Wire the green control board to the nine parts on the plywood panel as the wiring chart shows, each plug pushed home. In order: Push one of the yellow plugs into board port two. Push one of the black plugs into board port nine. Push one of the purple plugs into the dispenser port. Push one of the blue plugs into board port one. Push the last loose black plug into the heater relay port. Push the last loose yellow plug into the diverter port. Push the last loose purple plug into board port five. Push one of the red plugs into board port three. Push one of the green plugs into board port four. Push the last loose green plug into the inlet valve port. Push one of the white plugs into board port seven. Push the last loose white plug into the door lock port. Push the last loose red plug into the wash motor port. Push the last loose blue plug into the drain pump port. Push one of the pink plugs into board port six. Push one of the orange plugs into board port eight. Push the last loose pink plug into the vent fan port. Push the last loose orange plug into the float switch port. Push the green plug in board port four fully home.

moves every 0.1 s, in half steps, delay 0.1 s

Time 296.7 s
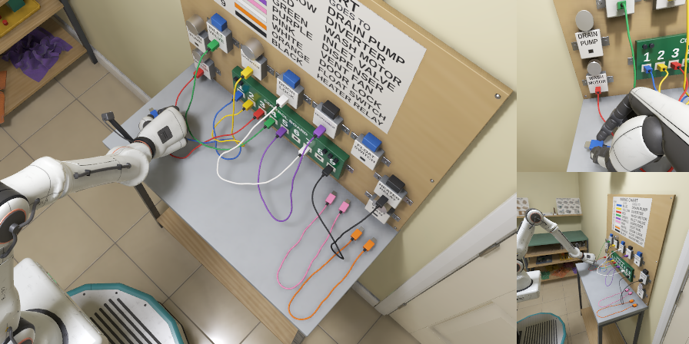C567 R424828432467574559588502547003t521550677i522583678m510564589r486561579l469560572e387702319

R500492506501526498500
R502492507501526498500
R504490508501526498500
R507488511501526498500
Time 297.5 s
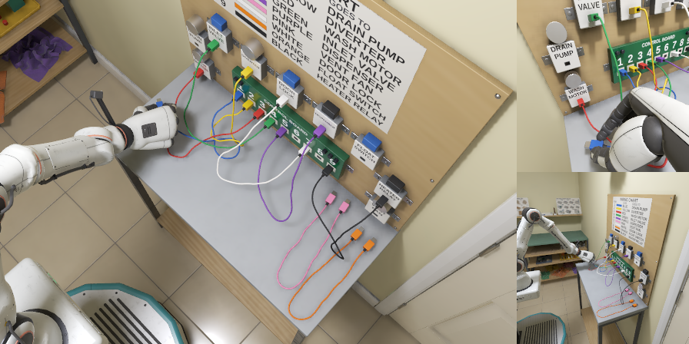C567 R427825436493573568600503508003t521550677i522583678m510564589r486561579l469560572e378702322

R508486520501536498500
R508482520501536498500
R509480521500536500500
R511476523500538500500
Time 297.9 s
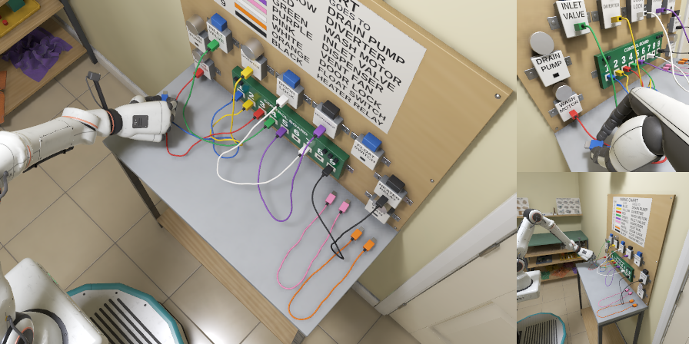C567 R430822440511572568598502482003t521550677i522583678m510564589r486561579l469560572e374705327

R512474524501538498500
R512470524499536497500
R516458525501536498500
R519446529501536498500
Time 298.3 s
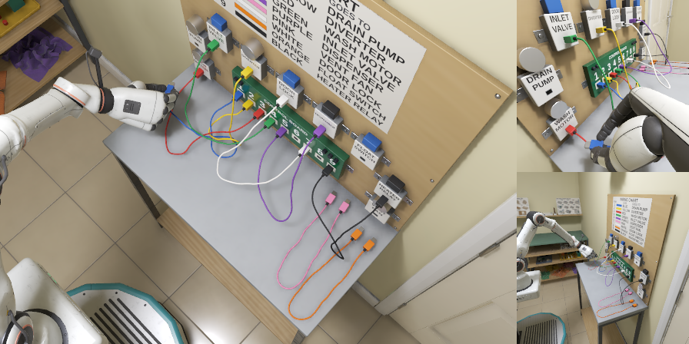C567 R433816445529572563590503456003t521550677i522583678m510564589r486561579l469560572e371710335

R523438530501538498500
R526432533501538498500
R530428535501530498500
R534426534501520498500
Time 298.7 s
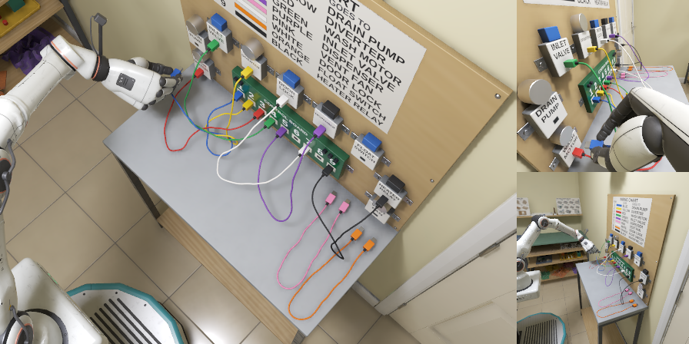C567 R439802452547572551572503431003t521550677i522583678m510564589r486561579l469560572e371721345

R536442530501512498500
R531470526
R520490516
R509494505
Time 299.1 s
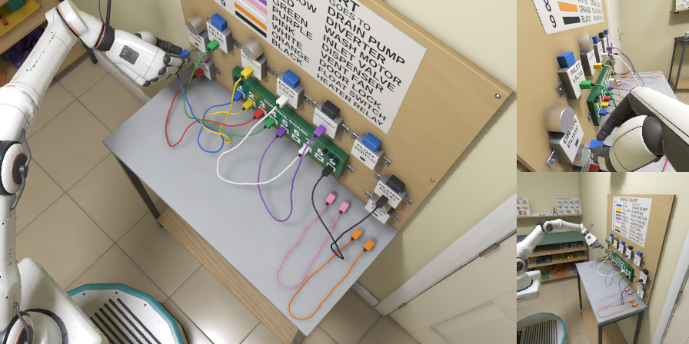C567 R445793458550573547566502425003t521550677i522583678m510564589r486561579l469560572e374727350

hold
hold
hold
hold
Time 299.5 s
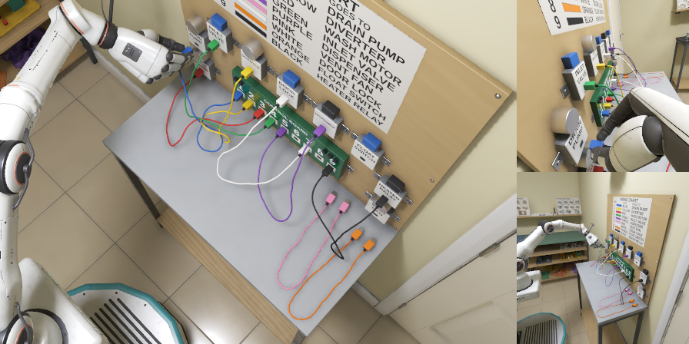C567 R446792459551572547567502426003t521550677i522583678m510564589r486561579l469560572e374728350

hold
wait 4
R502496501502506507500t503523492i504478492
R506494502504510512500t503525492i504476491
R506496502
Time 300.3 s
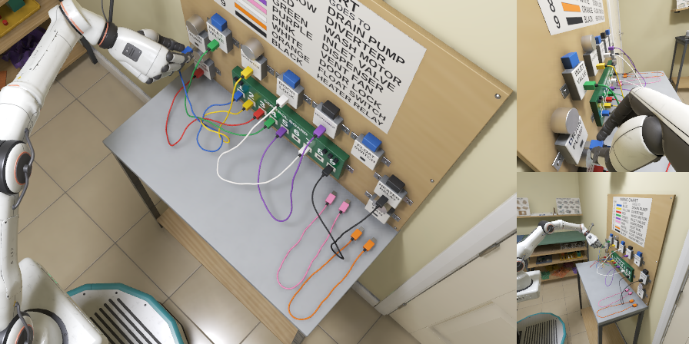C567 R446792459550573547565505424003t521550677i523583678m510564589r486561579l469560572e375731352

R506498500501502503500
R507496503t503525491
R509498505
R505498504
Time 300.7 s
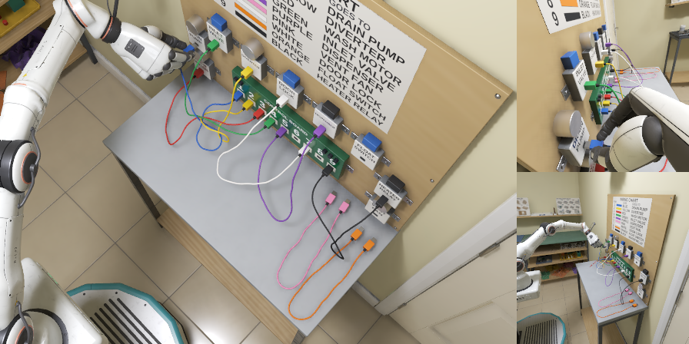C567 R448792461549574547563507423002t521550677i522583678m510564589r486561579l469560572e376733353

hold
R501496498
hold
hold
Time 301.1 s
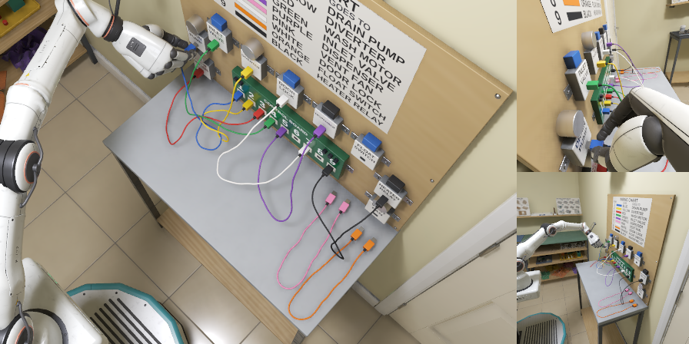C567 R448792461549574547563507423002t521550677i522583678m510564589r486561579l469560572e376734353

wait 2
R506498502
R510498508502500501500
R508500507502502501500
R505500504504504501500
R504500506506506502500t505524492
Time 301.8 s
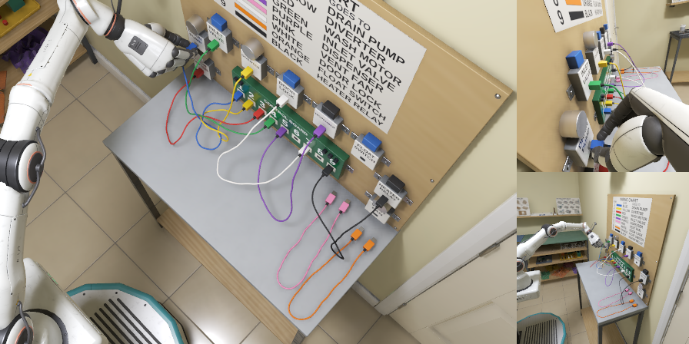C567 R449792462549574546562508422002t520551676i522583679m510564589r486561579l469560572e377736355

R507502509505508504500
R509504510507508505500
R510504508507506503500
R508504507t508523492
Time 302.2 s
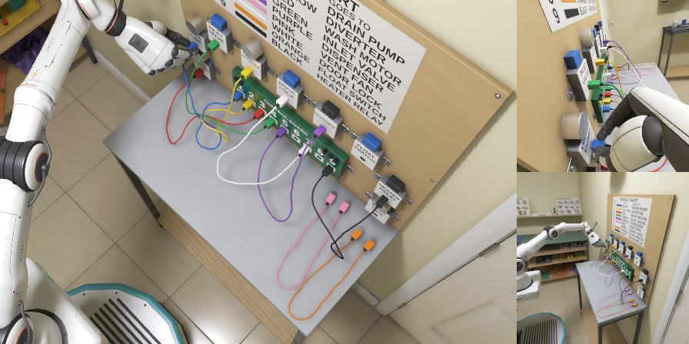C567 R450792463550573546557513419001t518551676i522584679m510564589r486561579l469560572e378742357

R505504504502502501500
hold
hold
R501502498t506517495i503481494
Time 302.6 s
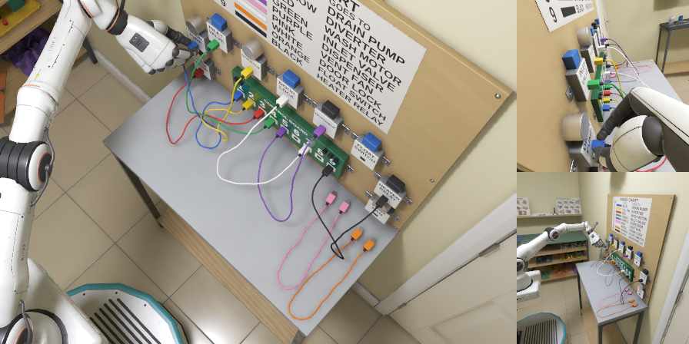C567 R450792464550573546556514418001t518552676i522584679m510564589r486561579l469560572e378743358

R496498494t502506498i501493498
R496498494t499500500i500501500
R496496492t500499500i500501500
R488486485t500499500i500502500
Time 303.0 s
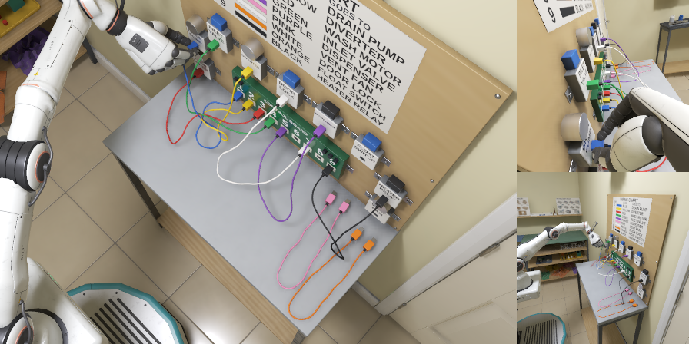C567 R450792463550573547556514418003t518550676i522585679m510564589r486561579l469560572e378741357

R477476475500498500500t500498500i500502500
R463468461498494495500t500495499i499505499m500499502r500499502l500499502
R453470448495492492500t502492500i499507499m499501505l500500504
R445472437495490492500i499505499m499499507r500497508l501498505
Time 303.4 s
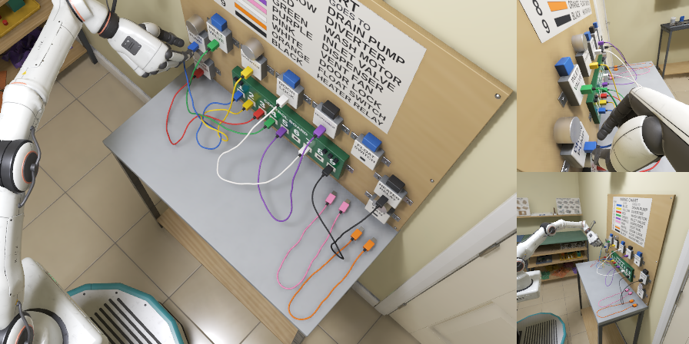C567 R444787457550572548559512420009t518546676i522589678m510564590r486560580l468559573e373725348

R440472426493486491500m499498511r500498506l502497508
R447472412493488491500t501498500r500499504l501498505
R460480400495490496500t501499500i500499500m500501505r500500503l500500504
R476488393496492499500m500500503r500500503l500500502
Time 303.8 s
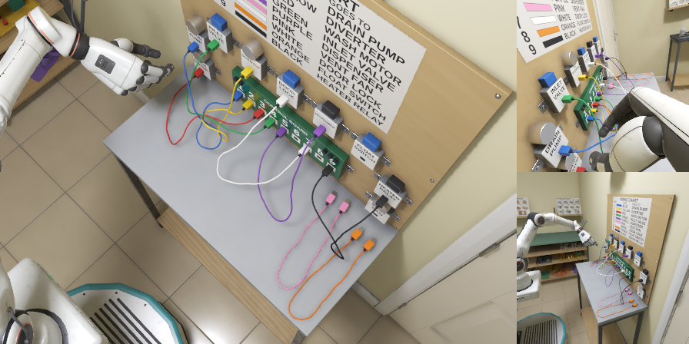C567 R433782443551570550567505426015t520541676i521593678m509562601r486558587l469557580e368710334

R485490390497494501500m500500503l500500502
R501494389497496501500r500500503
R518496389497498501500m500500502r500500503l501499501
R538500399r500500503l501499501
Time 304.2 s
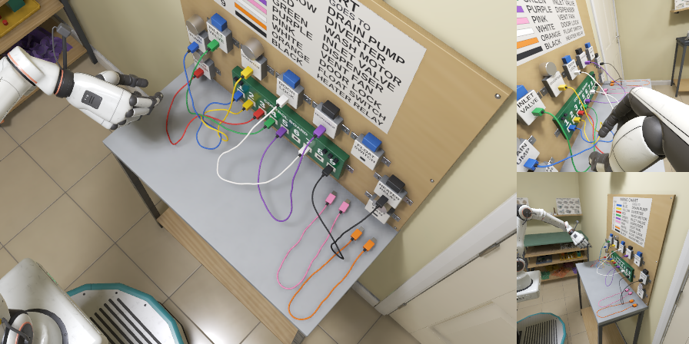C567 R430780417548569554572504431015t521541676i522593678m509562604r486558591l469557583e366694307

R556502408r500499502l501499501
R569506413l501499501
R574508416
R577508420498504499500
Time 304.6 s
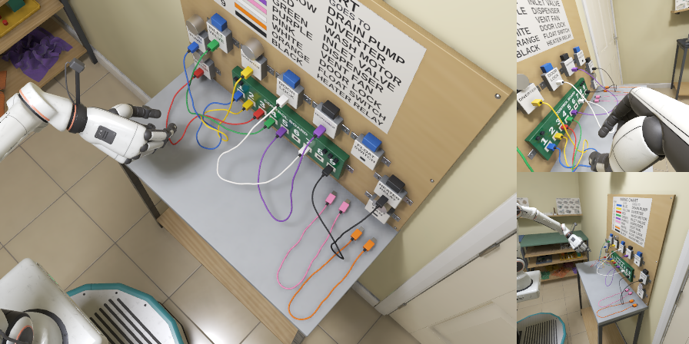C567 R442782397547570554572504431015t521541676i522593678m509562605r486557593l470555584e367690293

R576508422498506499500m499500501
R577508418
R577506420500504500500
R577508420500506500500i500499500
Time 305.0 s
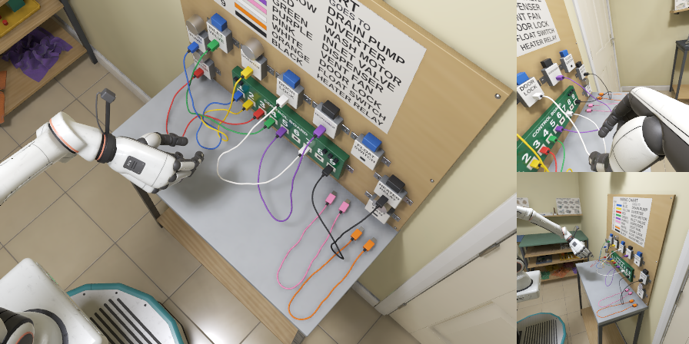C567 R457784383548570553571504430015t521541676i522593678m508561605r486557594l470555585e367689286

R577510420
R574520423
R572532422i501500500m499500500
R568544427499500497500
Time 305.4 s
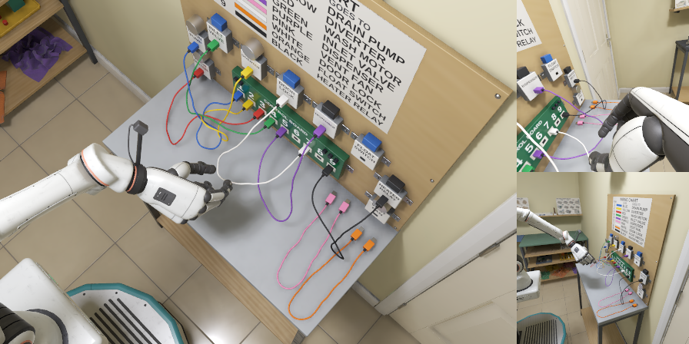C567 R475788364548570552570505429015t521541676i522592678m508561605r486557594l470555585e367689282

R565556428499498497500
R559564432500498500500m499500500
R557568434500498500500
R556568435499496497500
